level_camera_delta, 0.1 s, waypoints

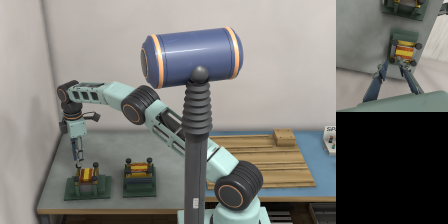R -342 1054 1411, 0 100 -1, 47 -1 -88, 34. Base. Camera 1170, 0 52 85, 100 1 0

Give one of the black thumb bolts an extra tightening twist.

R509497500500451500500 B500501500
